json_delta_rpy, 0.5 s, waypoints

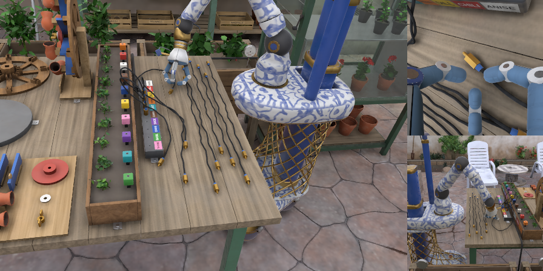R 470 -40 28, 22 54 -81, -30 -76 -58, 26, tips 0 -21 133, 18 10 133, -18 10 133. Base. Camera 677 1229 805, -21 -75 -63, -97 20 9

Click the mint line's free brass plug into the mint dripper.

{"arm": {"position": {"x": 11.4, "y": 18.6, "z": -21.0}, "rotation": {"roll": 0.4, "pitch": 0.4, "yaw": -1.0}, "thumb": {"thumb_x": 0.0, "thumb_y": -0.3, "thumb_z": 0.4}, "index": {"index_x": 0.1, "index_y": 0.1, "index_z": -0.1}, "middle": {"middle_x": 0.1, "middle_y": 0.3, "middle_z": 0.2}}}
